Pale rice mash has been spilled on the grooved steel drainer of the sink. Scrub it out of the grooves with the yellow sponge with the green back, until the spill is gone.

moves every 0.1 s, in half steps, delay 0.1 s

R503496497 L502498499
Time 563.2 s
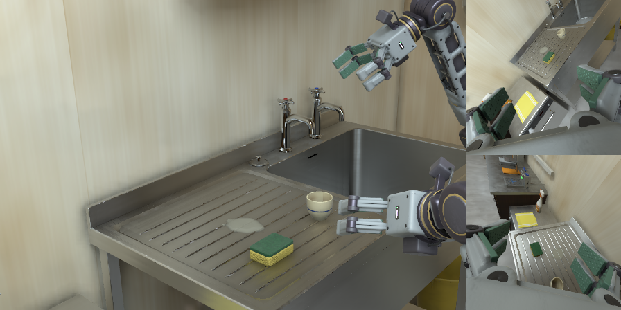C521 R560581570420557480476500597112e657631606 L550610452468550581594529519112e600658349

R499506498501498498500
R490522497503494497500
R478548498503490495500
R465572499506484491500
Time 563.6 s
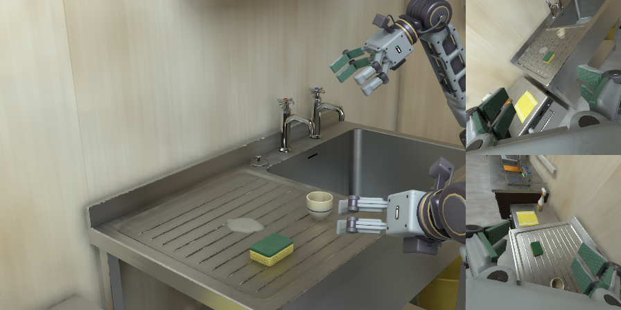C521 R559584570422559478473500596112e657631606 L550610452468550581594529519112e600658349

R459588499507482489500
R457592499507480489500
R459592499508480488500 L503496497
R457594499508480488500e505490503
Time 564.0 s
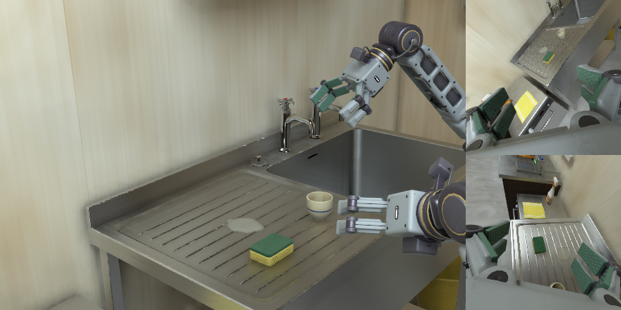C521 R549604570431566471459498591112e659635604 L550610452468550581594529519112e600658349

R457592499507480489500e503482505
R459590499507480489500
R457590499507482489500
R457592499508482488500
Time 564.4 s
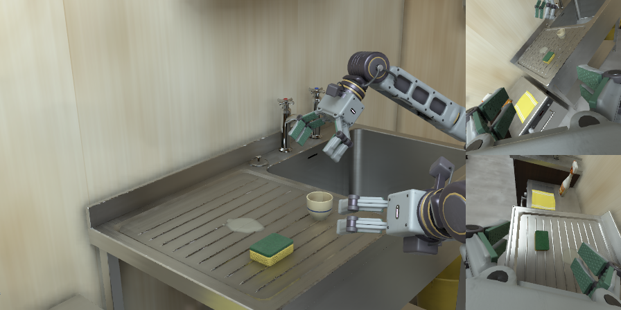C521 R540625570442573464446498584112e660633605 L550609452468550581594529519112e600657349

R457594499508480488500
R457592499509480490500
R457590499509482490500
R459584499507482489500
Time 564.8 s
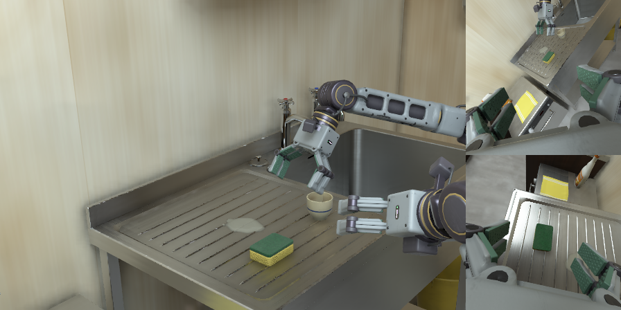C521 R530646570454580461434499575112e654625607 L550610452468550581594529519112e600657349

R467566499506486491500
R479544501505490495500
R490520499
R499504498500498500500
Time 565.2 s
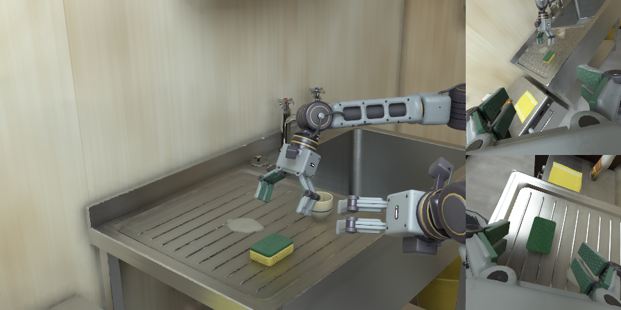C521 R524660570463584460426500568112e645611609 L550610452468550581594529519112e600657349

R502496499500500500500
R502494499
hold
hold
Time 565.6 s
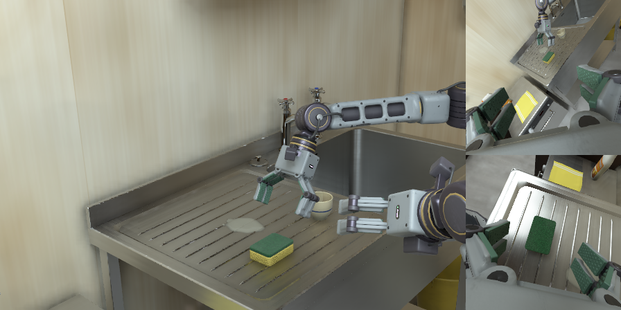C521 R523660570463584460426500568112e644610609 L550609452468550581594529519112e600657349

R503494497
R505492495
R505492495
hold
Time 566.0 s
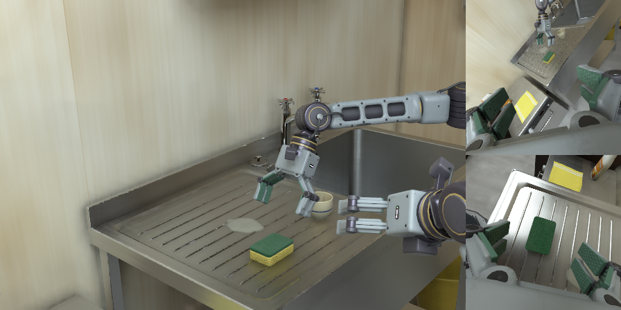C521 R524660570463584460426500568112e644610609 L550610452468550581594529519112e600658349

hold
R501498496500500500494
R497516489
R491538481500500500488
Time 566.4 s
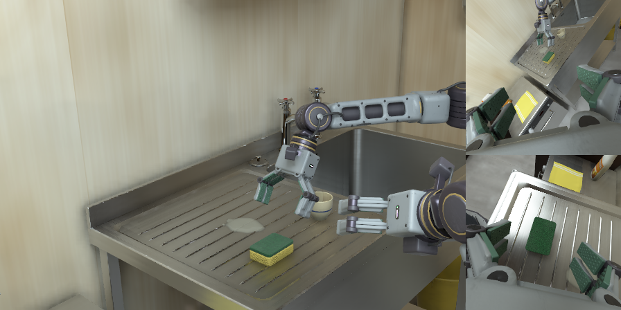C521 R523660570463584460426500568109e644610609 L550610452468550581594529519112e600658349

R486554475
R482560474502500501491e460456493
R480554474e455460490
R483544477499502502497
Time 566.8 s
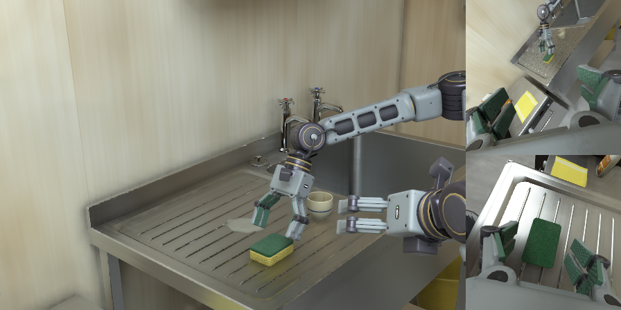C521 R520672565464584460426500568090e639603608 L550610452468550581594529519112e600658349

R488530482
R493518488500500500500
R498506491
hold
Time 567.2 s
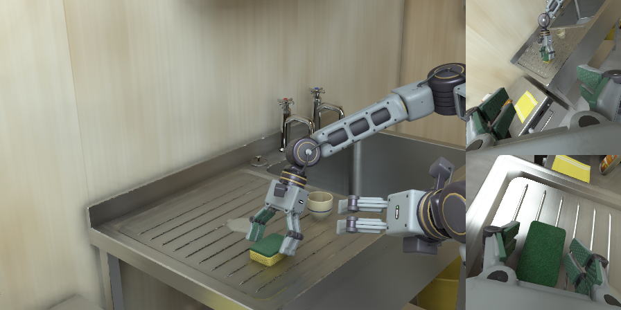C521 R517679562464584460427500568088e632598606 L550609452468550581594529519112e600658349

hold
R502496499499500502460
R502496499500500500460
R502496499500500500460
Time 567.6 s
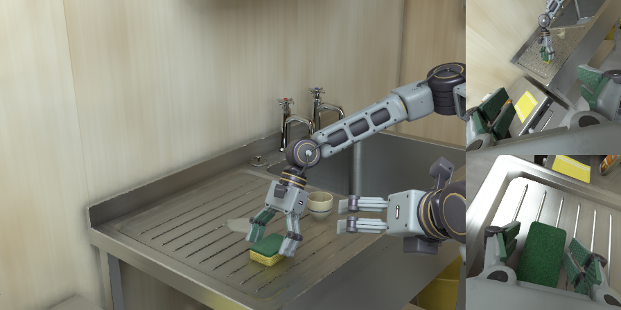C521 R517679562463584460427500568081e631598606 L550609452468550581594529519112e600658349

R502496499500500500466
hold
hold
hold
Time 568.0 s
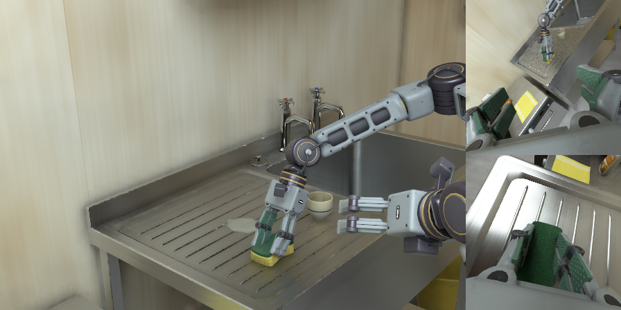C521 R517679562463584460427500568042e631598606 L550609452468550581594529519112e600658349

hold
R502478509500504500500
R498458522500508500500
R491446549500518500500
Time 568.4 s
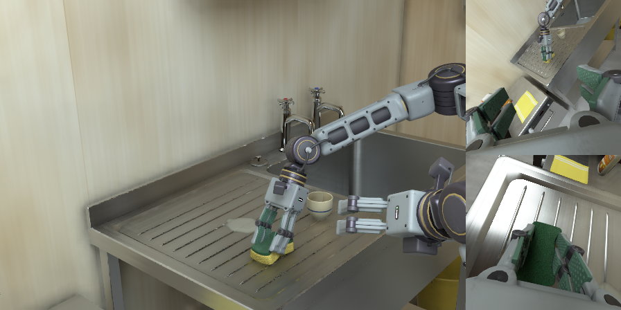C521 R516676563462584460428500569041e632598606 L550610452468550581594529519112e600658349

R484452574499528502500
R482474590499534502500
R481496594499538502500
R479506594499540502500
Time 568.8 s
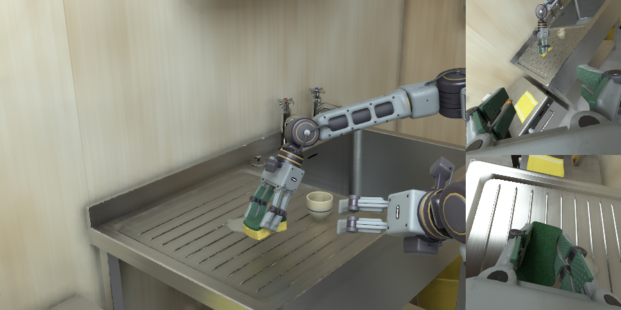C521 R512669580454583469444500583048e637601607 L550609452468550581594529519112e600658349

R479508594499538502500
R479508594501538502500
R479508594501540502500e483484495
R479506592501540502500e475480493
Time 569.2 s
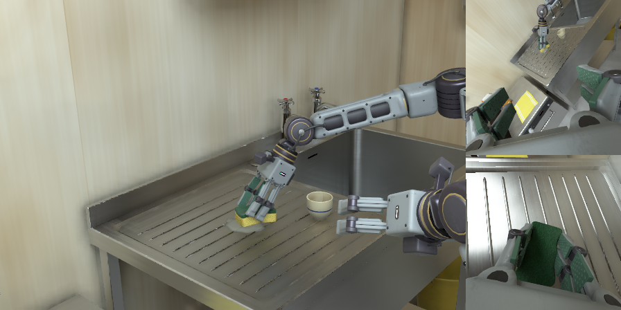C521 R507672600446583483470500595048e637601607 L550610452468550581594529519112e600658349

R481506586499536502500e467478491
R486504567499528502500e469482492
R490502545501520502500
R497496520502510501500
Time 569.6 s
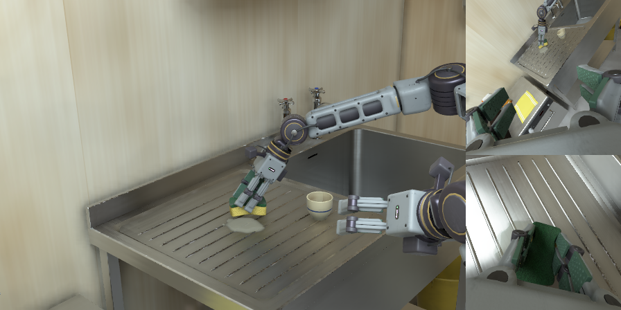C521 R503674617443582495493501600041e633598606 L550610452468550581594529519112e600658349

R503496505
hold
hold
R503516497
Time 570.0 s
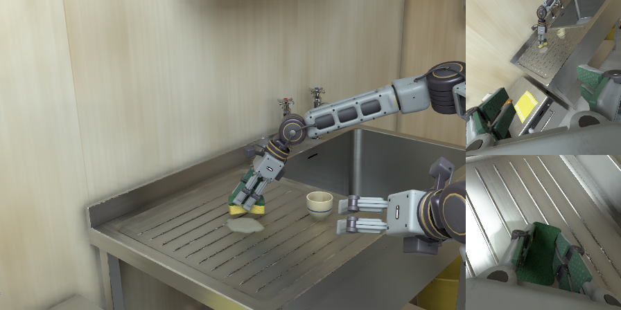C521 R502674619443582497496500600041e631597606 L550610452468550581594529519112e601658349

R498534491
R475528468
R450508441
R436504423500500500500
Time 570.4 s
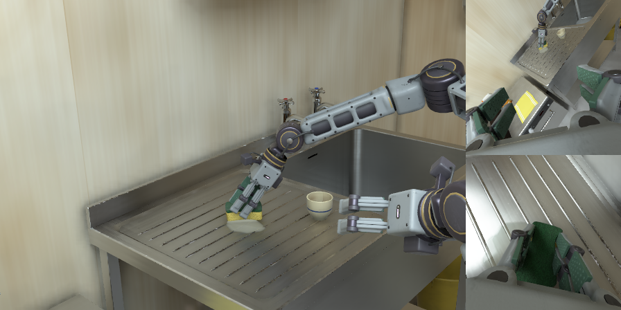C521 R499679615443582497496500600042e627595604 L550609452468550581594529519112e600658349

R431502419
R433502420499500502500
R442502422
R490502431
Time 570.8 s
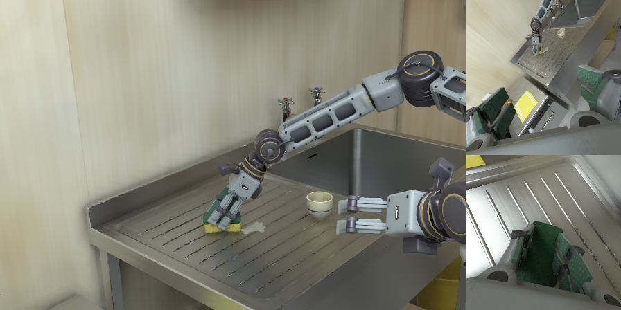C521 R484679600442582498496500600042e611589596 L550610452468550581594529519112e600657349

R537502446
R563500488499500498500e534478513
R567500535e547498525
R567502559
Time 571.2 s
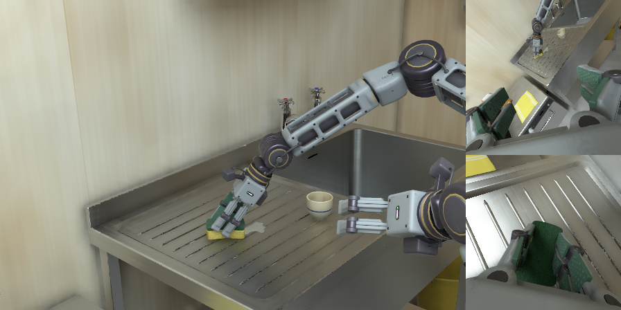C521 R490679593442582498496499600042e611582594 L550610451468550581594529519112e600658349

R567502568
R565502565
R564502561
R553502549
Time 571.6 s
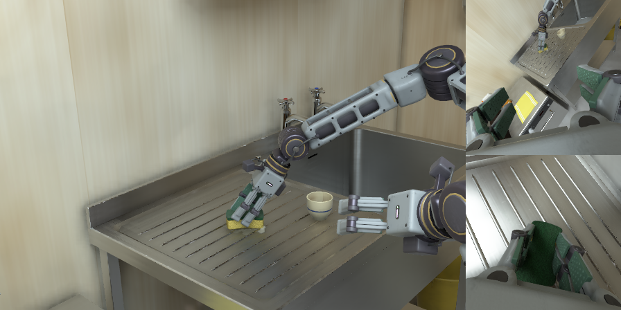C521 R503679607442582497496500600042e626587602 L550609452468550581594529519112e600658349

R542502538
R535502530
R534502528
R535502518501500496500e518500503
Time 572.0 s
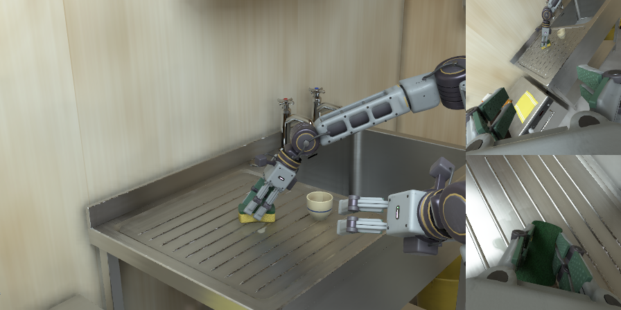C521 R509679614442582497496500600042e636595607 L550609452468550581594529519112e600658349

R535502493e507466496
R540502474e503444490
R540502465e499440487
R517502459e487462488
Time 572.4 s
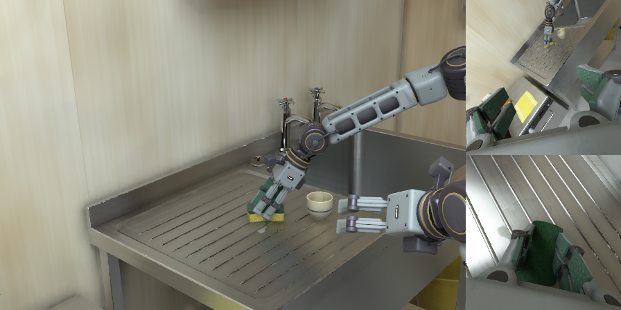C521 R516679613443582498496500600042e640589606 L550610452468550581594529519112e600658349

R486502453
R466504449
R458502449
R456500447
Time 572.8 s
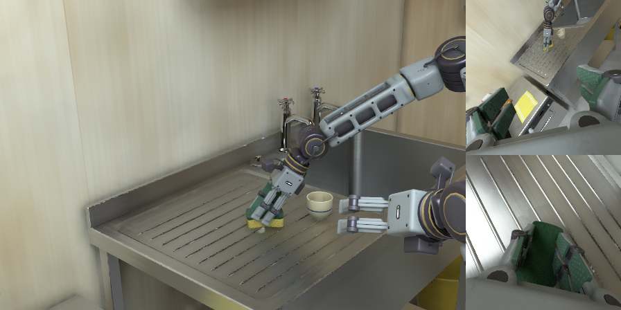C521 R513679605444583498496499600042e635582604 L550609452468550581594529519112e600658349

R454500442
R449500436
R442500431
R463484436499494502500
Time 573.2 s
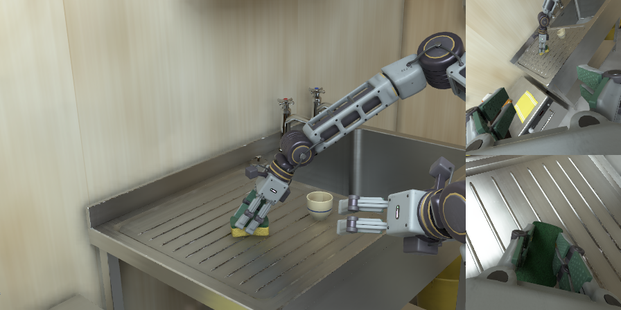C521 R502679593444583498496500600042e623579599 L550609452468550581594529519112e600658349

R497458449499484502500
R524448459500476500500
R535454456500470500500
R538470452500466500500
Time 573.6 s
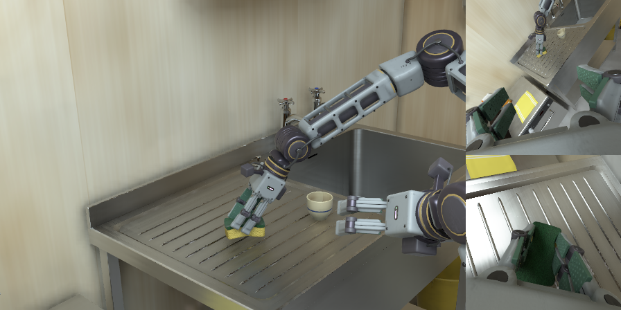C521 R501672583445583491484499599041e622577598 L550610452468550581594529519112e600658349

R536482450500464500500
R536488450501464498500
R536490450501466498500
R532490457501470498500
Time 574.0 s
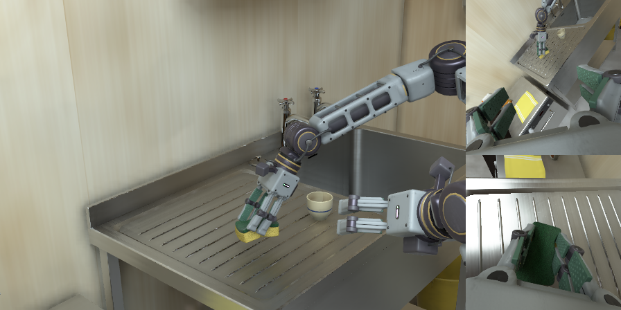C521 R508669574448583479462499592041e630584603 L550609452468550581594529519112e600658349

R525492467501478498500
R517494482500486500500
hold
R505496497
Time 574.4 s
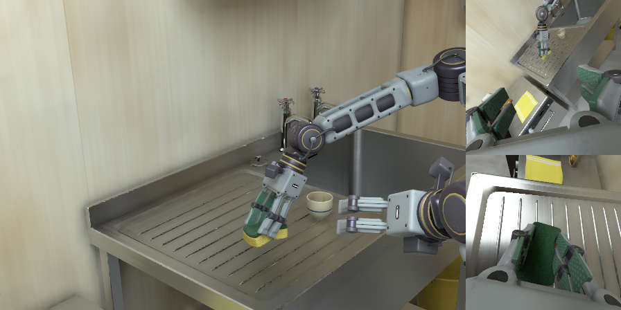C521 R513669567453583471446499584041e634589605 L550609452468550581594529519112e600658349

hold
hold
R506498493500496500500
R509502488500488500500
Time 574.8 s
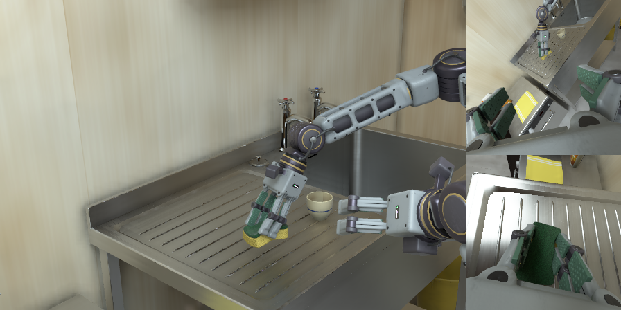C521 R513669567453583471446499584041e634589605 L550610452468550581594529519112e600658349

R514508485501480498500
R518514480501474498500
R518522480500474500500
R515532481500476500500
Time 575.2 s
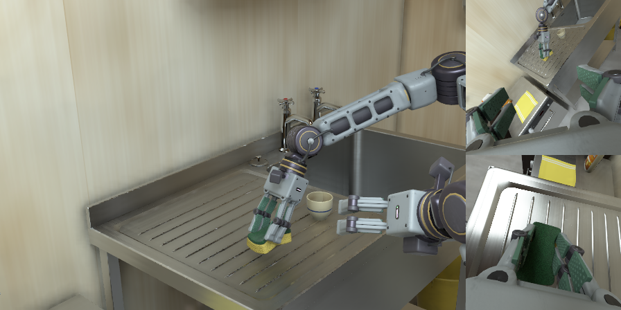C521 R515672563459584464433500575041e633591605 L550610452468550581594529519112e600658349

R511530489500484500500
R506524493
R503512497
hold
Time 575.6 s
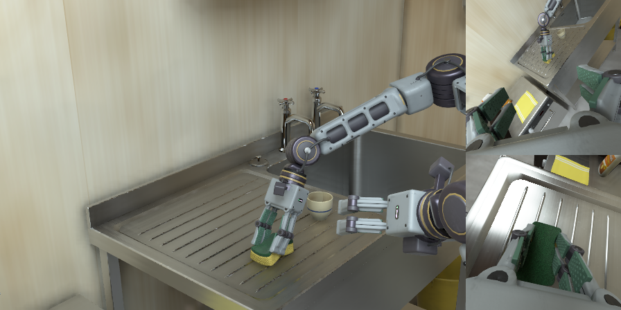C521 R516678562463584460427500568042e630592605 L550610452468550581594529519112e600658349

hold
hold
R504500499501500498540
hold
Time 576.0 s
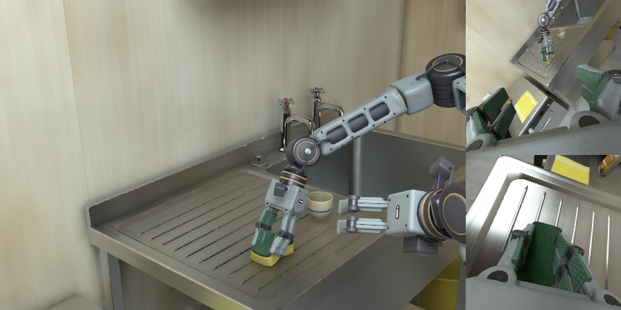C521 R516678562463584460427500568042e630592605 L550610452468550581594529519112e600658349

R504498499
hold
hold
hold
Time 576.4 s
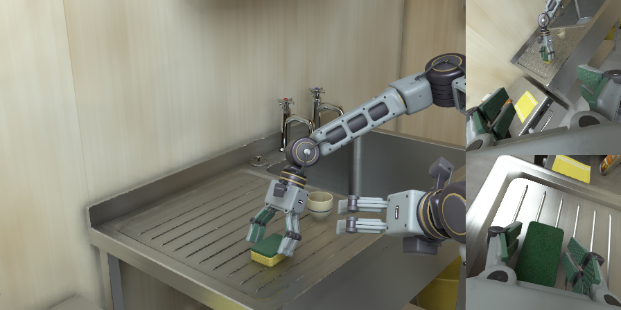C521 R517679562464584460427501568082e630592605 L550610452468550581594529519112e600658349

R504490499500500500505
R511478507
R517460515499500502514e530520510
R525442521e547550517
